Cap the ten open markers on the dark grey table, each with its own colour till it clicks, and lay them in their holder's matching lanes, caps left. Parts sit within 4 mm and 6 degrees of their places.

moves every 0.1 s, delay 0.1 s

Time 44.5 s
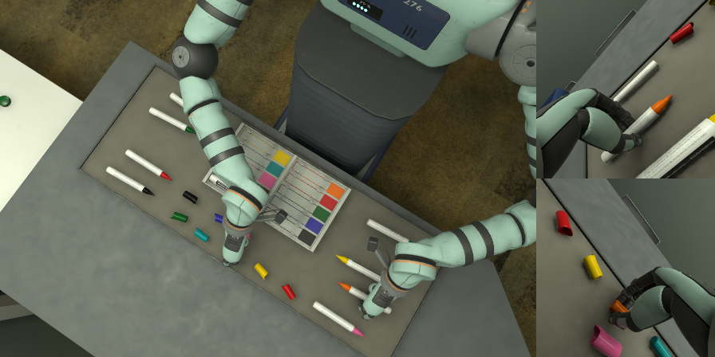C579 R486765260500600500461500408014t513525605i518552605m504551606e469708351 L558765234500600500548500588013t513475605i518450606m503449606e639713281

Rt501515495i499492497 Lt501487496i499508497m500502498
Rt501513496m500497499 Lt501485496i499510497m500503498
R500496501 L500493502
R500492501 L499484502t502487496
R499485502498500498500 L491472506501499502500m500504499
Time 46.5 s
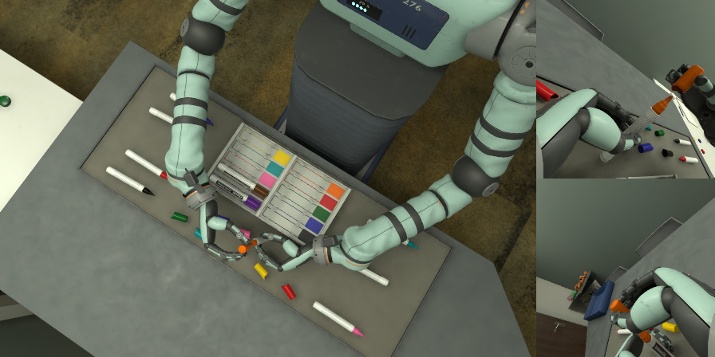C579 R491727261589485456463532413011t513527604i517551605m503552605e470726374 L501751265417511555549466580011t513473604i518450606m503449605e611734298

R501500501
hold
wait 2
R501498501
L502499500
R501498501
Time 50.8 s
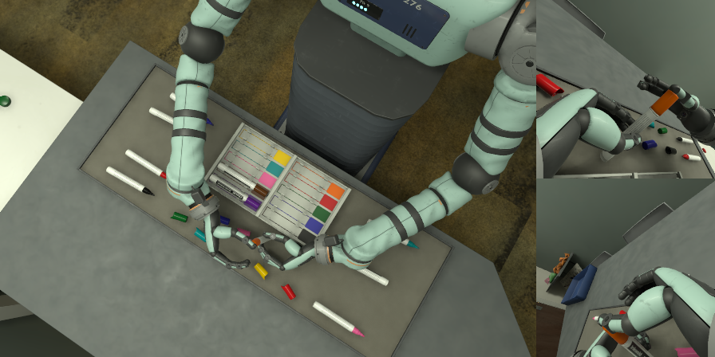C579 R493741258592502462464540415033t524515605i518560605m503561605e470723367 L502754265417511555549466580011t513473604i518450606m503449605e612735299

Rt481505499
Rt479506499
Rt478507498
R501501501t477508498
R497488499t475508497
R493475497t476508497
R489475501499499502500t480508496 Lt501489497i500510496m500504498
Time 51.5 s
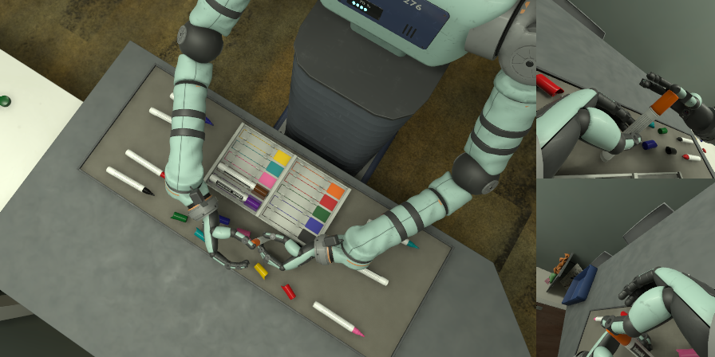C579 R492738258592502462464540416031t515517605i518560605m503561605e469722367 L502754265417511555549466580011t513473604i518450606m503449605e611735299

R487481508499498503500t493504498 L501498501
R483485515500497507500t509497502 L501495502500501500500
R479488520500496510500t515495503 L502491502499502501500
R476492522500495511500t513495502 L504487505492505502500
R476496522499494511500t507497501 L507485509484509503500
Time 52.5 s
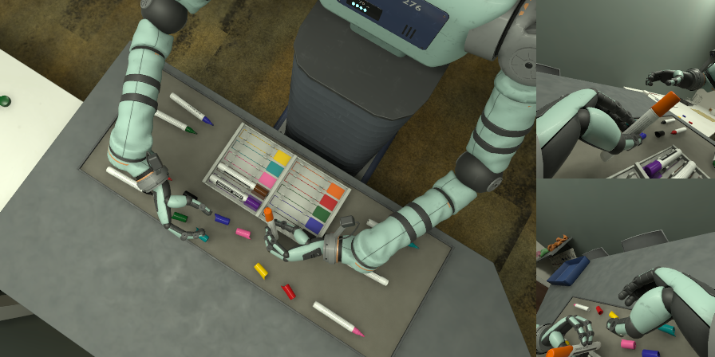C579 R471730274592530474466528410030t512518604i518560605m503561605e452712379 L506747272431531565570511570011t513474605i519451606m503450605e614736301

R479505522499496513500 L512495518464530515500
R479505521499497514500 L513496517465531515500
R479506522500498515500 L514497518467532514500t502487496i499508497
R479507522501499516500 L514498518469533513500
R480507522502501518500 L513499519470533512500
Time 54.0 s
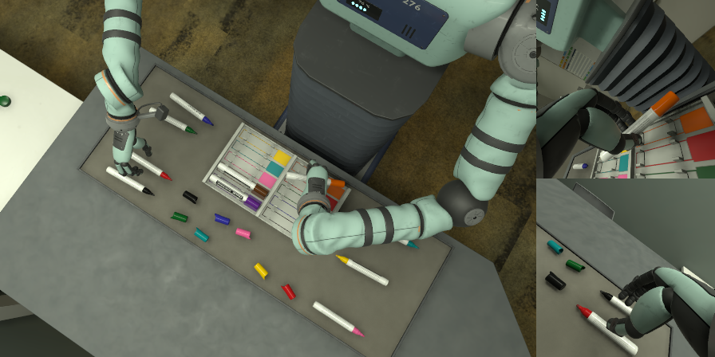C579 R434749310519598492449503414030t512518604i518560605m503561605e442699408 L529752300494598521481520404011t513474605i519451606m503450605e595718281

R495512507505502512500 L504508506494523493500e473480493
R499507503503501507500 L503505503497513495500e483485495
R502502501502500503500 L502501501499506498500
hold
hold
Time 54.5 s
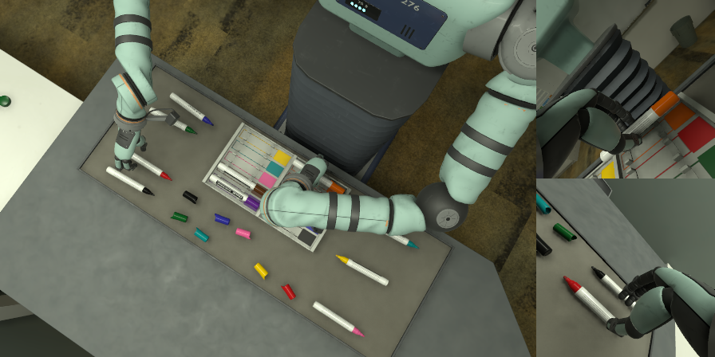C579 R430755314500600499446500416030t512518604i518560605m503561605e443702407 L531757303511599511449515415011t513474605i519451606m503450605e584710278

hold
L502504500500499500500
L502510500
L502512500500499500500
R501498500 L502511500
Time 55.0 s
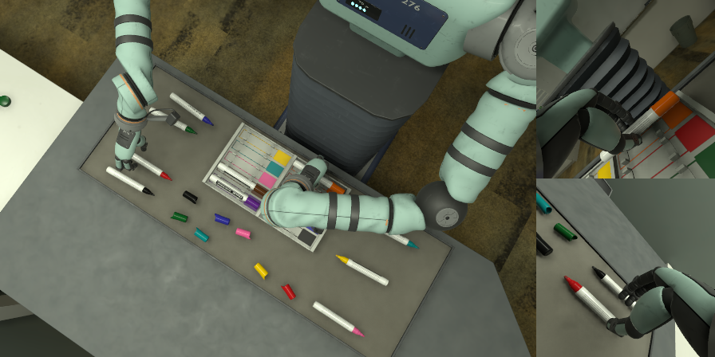C579 R430755314500600500446500416030t512518604i518560605m503561605e443702407 L531759303511599511449515415011t513474605i519451606m503450605e584712279

L502509501500499500500
L501505501
L501501500
L501499500499500501500
hold
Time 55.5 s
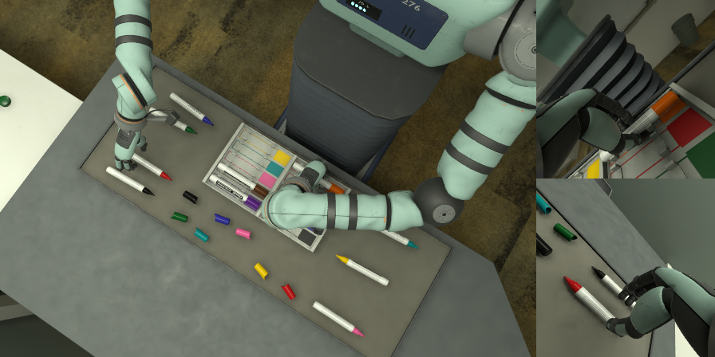C579 R430755314500600500446500416030t512518604i518560605m503561605e443702407 L532763303511599511450515415011t513474605i519451606m503450605e584714281

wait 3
Lt501493498i499504498m500501499
Lt500501500i500501500m500501500
Li500499500m500499500
Lt500502500i500498500m500498500
Lt500502500i500498500m500497500
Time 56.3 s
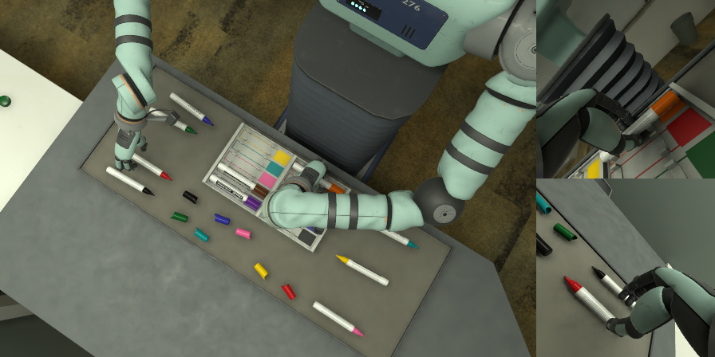C579 R430755314500600500446500416030t512518604i518560605m503561605e443702407 L532763303510599511450514415013t513475605i519450606m503449605e584714281

Lt500503500i500497500m500497500
Lt500504500i500497500
Lt500505500
hold
hold
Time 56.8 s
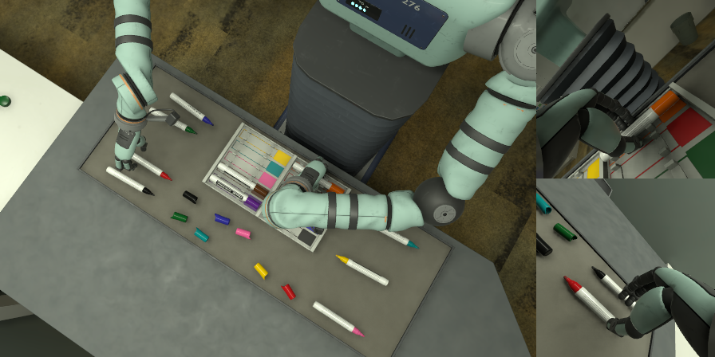C579 R430755314500600500446500416030t512518604i518560605m503561605e443702407 L532763303510599511450514415020t513478605i518446606m503446605e584714281

L502498500
L501495500
R502499501 L500490499t500499500i500498500
L501485499t500498500m500499500
L501481497500498500500t500497500
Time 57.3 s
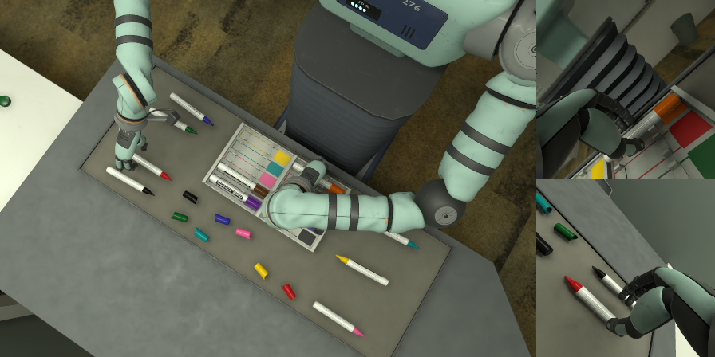C579 R430755314500600500446500416030t512518604i518560605m503561605e443702407 L531761302510599510450514415023t513480605i518445606m503445605e584713280

L500479492501495500500i499500500
L498480484500487500500
L497482474499476500500t500499500e515496492
L497486467499468500500
L497491464500464499500
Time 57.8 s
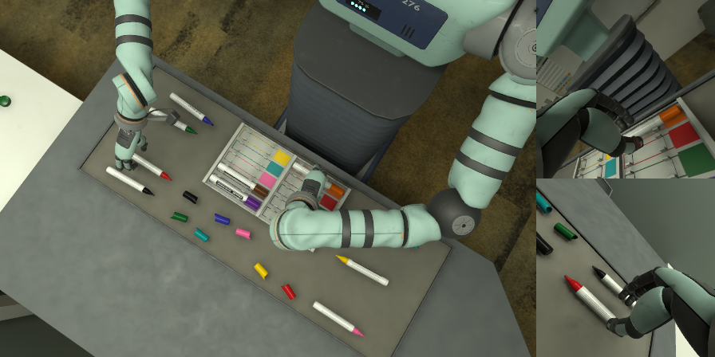C579 R430755314500600500446500416030t512518604i518560605m503561605e443702407 L530751293507599512475514404021t513478605i518444606m503445605e588708275

L496493464500462499500
L496495464500461499500
L495497463500460500500
L495499463499460500500
L496500463499459499500
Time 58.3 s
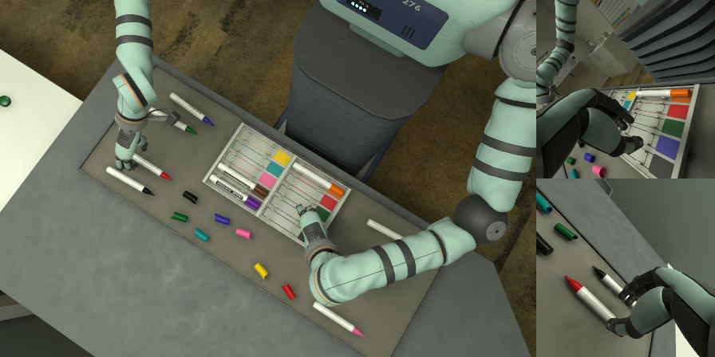C579 R430755314500600500446500416030t512518604i518560605m503561605e443702408 L526748275500599515540514409021t513477605i517444606m503445605e600709273

L496501464498457499500
L495502464497456500500e520511507
L495503464496456501500e518512508
L495504465495455501500e515512509
L495505466495454502500
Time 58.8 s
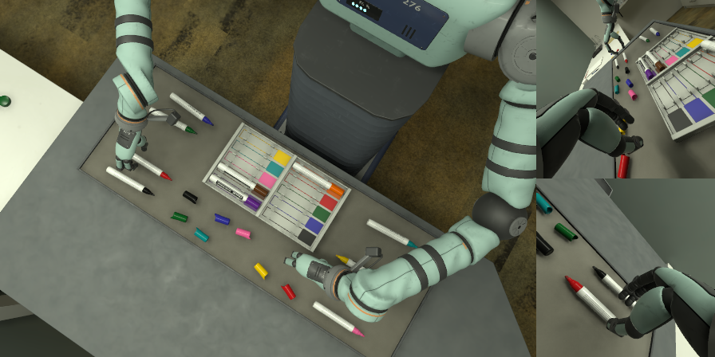C579 R430755314500600500446500416030t512518604i518560605m503561605e443702408 L523750254492599509594510467020t513477605i517444606m503445605e611714275

L496506468496455504500
L496507472497458505500
L496507480497466504500
L498507490497479503500
L499505497498490502500
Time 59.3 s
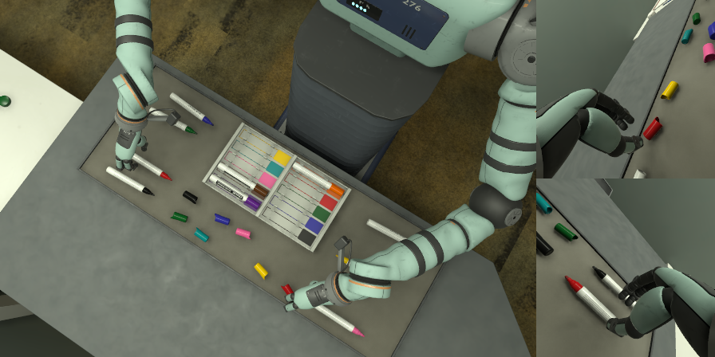C579 R430755314500600500446500416030t512518604i518560605m503561605e443702408 L520754236485599494588516545020t513477605i517444606m503444605e613720280

L500501500498496501500
L501499501499499500500
L501499501
hold
R503502498t501503500i500499500 L497502502501499498500t500502500i500498500m500498501
R506509495t501507499i500497500m500498500 L491508505504498494500
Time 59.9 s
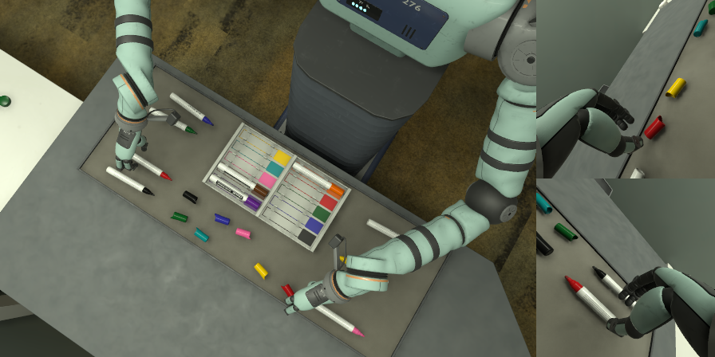C579 R430755314500600500446500416030t512518604i518560605m503561605e443702407 L520755235485598491585517550020t513477605i517444606m503444605e612723283

R506514494t500502500i500499500m500499500 L489513506505498491500m500498500
R505518495t500499500 L491518506505498490500
R504517497i500501500 L494517504504498492500
R503511499500501501500 L498511502
R502505501 L501505501
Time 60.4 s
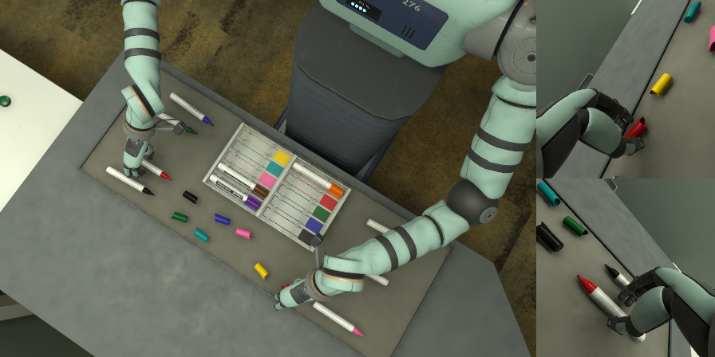C579 R432764311500600500446500416026t513520604i518559605m503559605e446707404 L515764238499600499584501554024t513479605i518442606m503442605e602722282

L502501501500500500500
Rt500499500
hold
hold
Rt500504500i500496500m500495500 Lt500494500i500506500m500505500
hold
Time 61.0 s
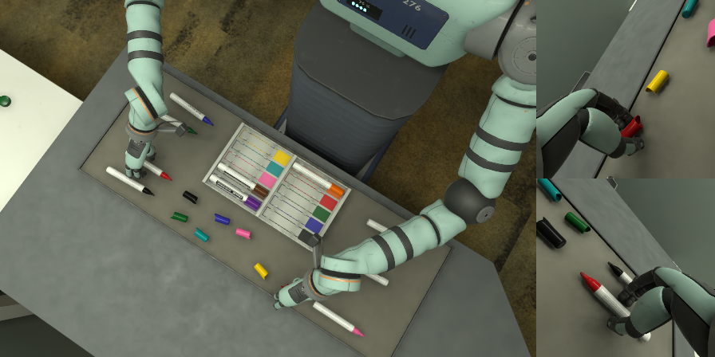C579 R432765311500600500446500416027t513520604i518559605m503559605e446708404 L516765238500600500584500554025t513479605i518442606m503442605e601722283

Ri500496500 Li500507500
Rt500504500i500496500m500495500 Lt500495500i500507499m500505500
Rt500504500i500496500m500495500 Lt500497500i500507499m500505500
Rt500504500i500496500 Lt500500499i500502499m500505500
Rt500505500i500495500m500495500 Lt500495498i500504498m500500499
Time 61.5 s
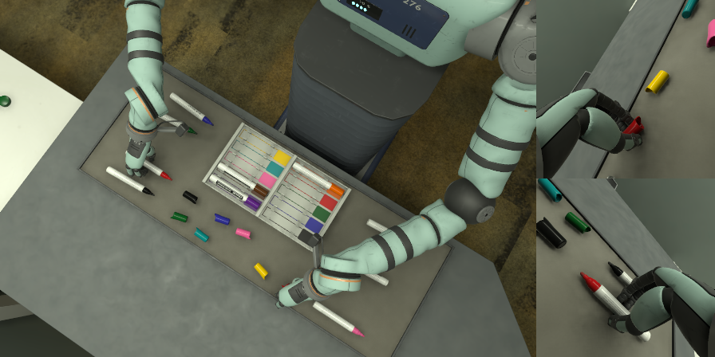C579 R433765311500600500446500416017t513522605i518554605m503551605e446708404 L516765238500600500584500554013t513474605i518449606m503449606e601722283

Rt500506500i500495500m500495500 Lt501489497i500506498m500501499
Rt500507500i500495500m500495500 Lt501484495i500508497m500502498
Rt500502499i500495500m500501500 L500499500t501486496
Rt500506499i500499500m500498499 Li499509497
Rt501510497i499497498m501497498
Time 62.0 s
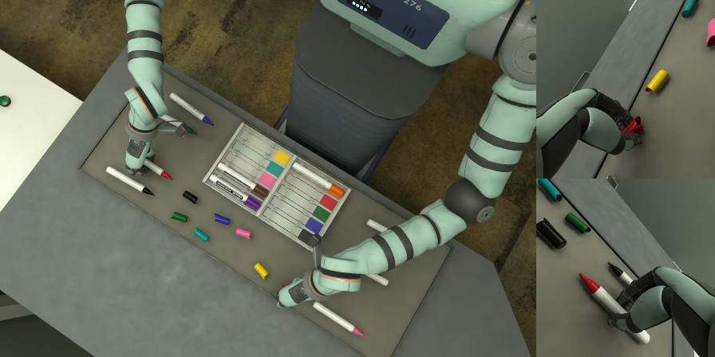C579 R433765311500600500446500416013t513523605i518548606m503549606e446708404 L516765238500600500584500554012t513473604i518449605m503448605e601722283

Rt501515496i499495497m501495498
Rt501518495i499493497m501495498
R501495500m500495498 L500495501
R502486499 L500488501
R509473495498500498500t501515496m500494498 L498476504498502501500
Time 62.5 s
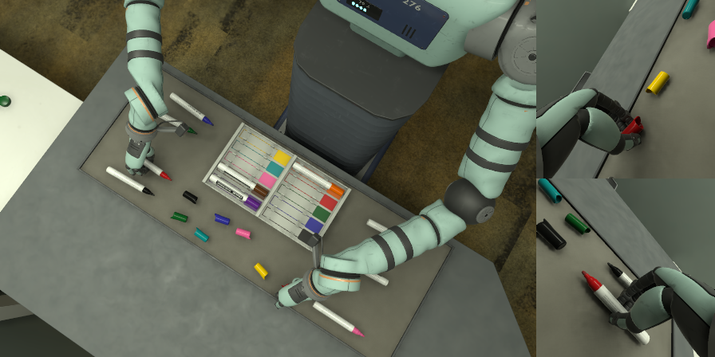C579 R433764311500600500446500416010t513525605i517549605m504548606e446708404 L515764238500600500584500554012t512473604i518449605m503448605e601722282

R521460488496501493500i500492497 L495462509494505503500
R533458481491504484500 L491455516485511505500
R543468475486507473500 L486456523474519507500
R549481470482508464500 L482459528466524506500
R551491468481508460500 L477463532462525504500
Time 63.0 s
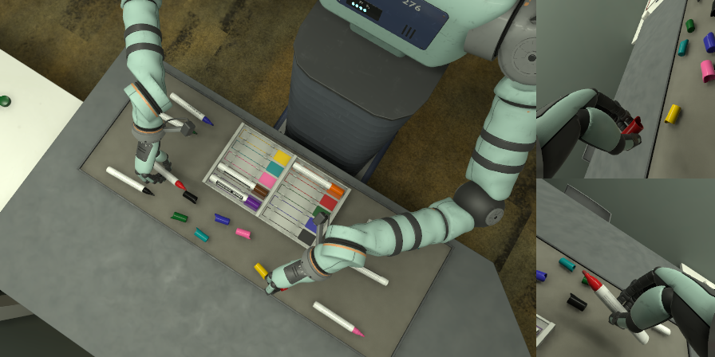C579 R449746300530594482440504420010t513525605i518549605m504548606e445706402 L509743245489595471593520531012t512473604i518449605m503448605e605721281

R551499467481508458500 L474468534459524502500
R552506466482507457500 L471473536457522499500
R550512467484506458500 L470480534458518496500
R544515470486505462500 L471489530461514495500
R534515477489503471500 L476497523471510496500
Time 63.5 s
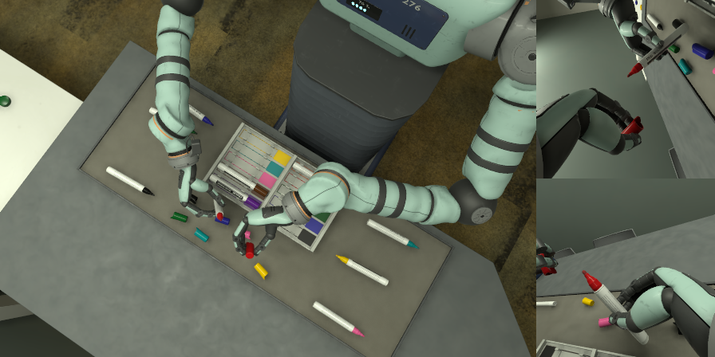C579 R478747281580537453442527423010t513525605i518549605m504548606e459724395 L493728262468551420595519474012t512473604i518449605m503448605e602722282

R521513486494502484500 L485503513484505497500
R511509493498502494500 L492504506493502499500
R505503498
hold
R501498500500500500500
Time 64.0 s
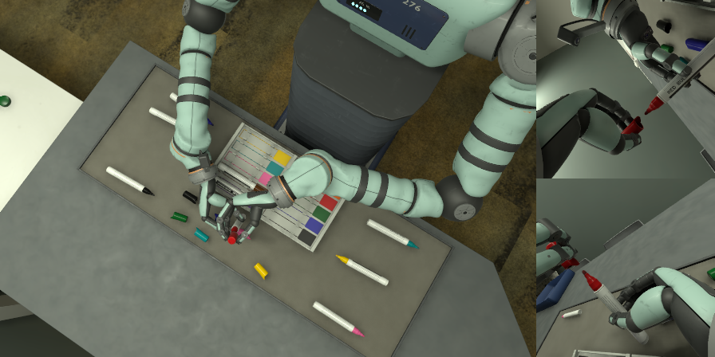C579 R486752275584516449446533422010t513525605i518549605m504548606e470731389 L487729266463533413593509464012t512473604i518449605m503448605e596722284

hold
hold
R501502502 L498503502502501498500
R502504503 L496508504503501496500
R501504503 L498512506
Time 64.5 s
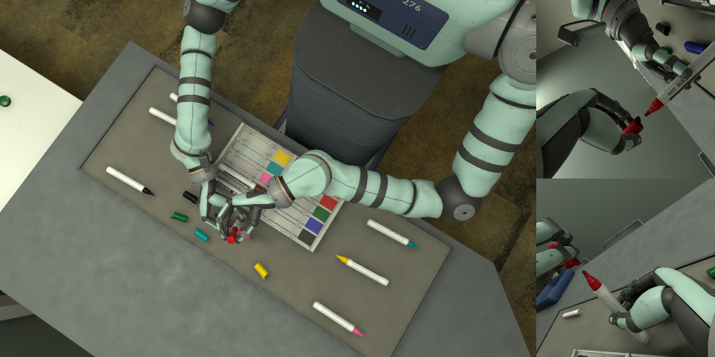C579 R486753275584516449447533422010t513525605i518549605m504548606e470732389 L486730267463536414593508464012t512473604i518449605m503448605e596722284

R501503503 L502514507
L503514507
L503513507
L503512506t503487496m501504498
Rt500514496m500493497 L502509504
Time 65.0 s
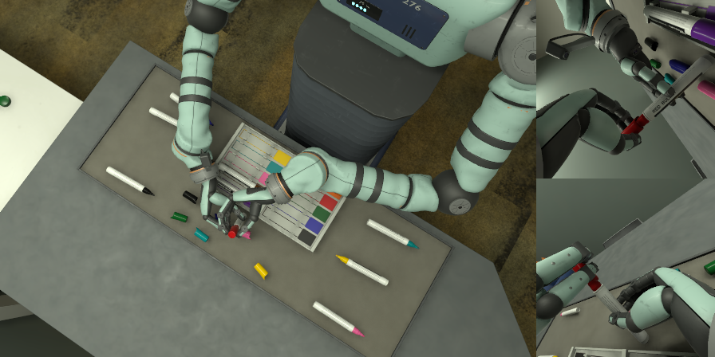C579 R487754276584516449447533422010t513525605i518549605m504548606e471732389 L486738270464537414593507464012t512473604i518449605m503448605e596725287

L501504503
L501500501
hold
hold
L501499501t501490497i500506498m500503499
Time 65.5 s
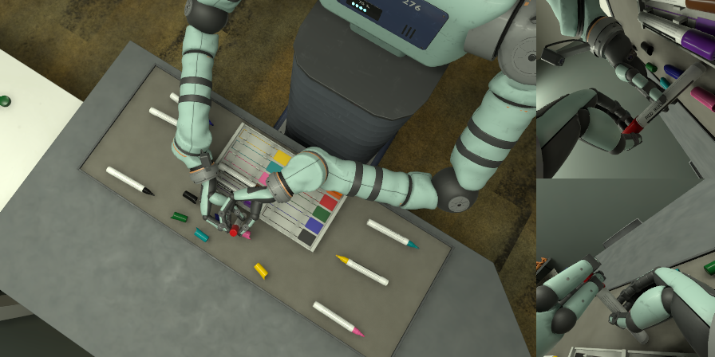C579 R486754276584516449446533422010t513525605i518549605m503548606e471732389 L487740271464537414593507464012t514473604i518449605m504449604e596726289

L501500501t500497499i500502499m500501499
L501500501t500501500i500499500m500499500
L501499500501500499500t500501500i500499500m500499500
L500492498504501496500t501502500i500498500m500498500
L499484495507503492500t501502500i500498500m500497500
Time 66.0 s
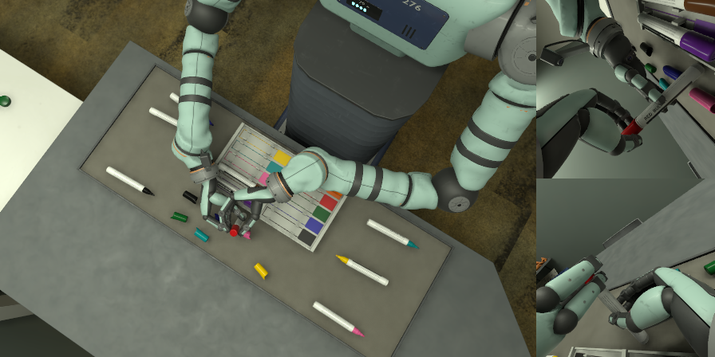C579 R487754276584516449446533422010t513525605i518549605m503548606e471732389 L487740271464539415593506464015t513475605i518448605m504448605e596726289

L498481493509503490500t500506500i500493500m500494500
L496481494510503490500t500506500i500492500m500494500
L492485499508502492500t499505500i500494500m500495501
L489492503505501495500
L491498505502501498500
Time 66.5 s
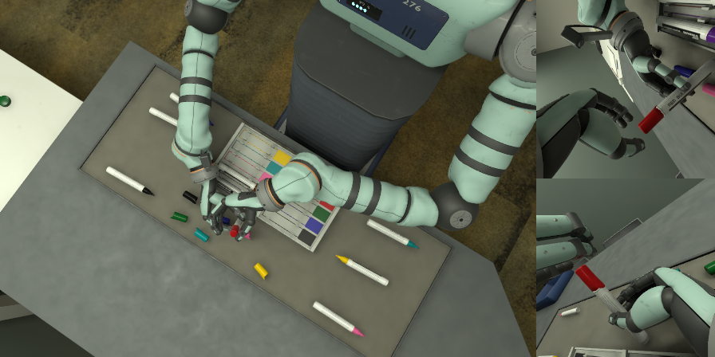C579 R487754275584516449446533422010t513525605i518549605m503548606e471732389 L484733269468556424591497459029t513481605i518440605m504441605e590715279

L495502505
L498505505
L500506505
L501509505500500500500
L502511506
